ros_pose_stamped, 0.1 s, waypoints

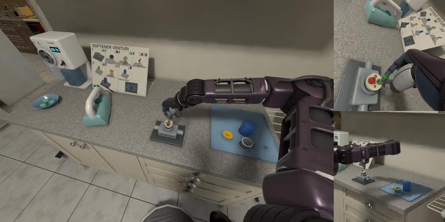R 475 -104 124, 0 0 -100, 80 60 0, 2, tips 13 29 104, 14 49 105, 5 38 53, -9 36 47, -18 35 43. Base. Camera 130 -20 526, 68 -15 -72, -21 -98 0
pose: {position: {x: 0.4747, y: -0.1044, z: 0.1244}, orientation: {x: -0.449, y: -0.893, z: -0.001, w: 0.002}}
gripper: {position: 0.0015}
thumb: {thumb_x: 0.0129, thumb_y: 0.0292, thumb_z: 0.1039}
index: {index_x: 0.0138, index_y: 0.0487, index_z: 0.1049}
middle: {middle_x: 0.0050, middle_y: 0.0379, middle_z: 0.0528}
ring: {ring_x: -0.0086, ring_y: 0.0356, ring_z: 0.0468}
little: {little_x: -0.0181, little_y: 0.0347, little_z: 0.0427}
base: {forward: 0.0000, left: 0.0000, turn_left: 0.000}

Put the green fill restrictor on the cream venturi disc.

pose: {position: {x: 0.4752, y: -0.1063, z: 0.1127}, orientation: {x: -0.450, y: -0.893, z: -0.022, w: -0.015}}
gripper: {position: 0.0004}
thumb: {thumb_x: 0.0144, thumb_y: 0.0397, thumb_z: 0.1005}
index: {index_x: 0.0152, index_y: 0.0389, index_z: 0.1016}
ring: {ring_x: -0.0080, ring_y: 0.0340, ring_z: 0.0480}
little: {little_x: -0.0174, little_y: 0.0338, little_z: 0.0436}
base: {forward: 0.0006, left: 0.0003, turn_left: 0.000}
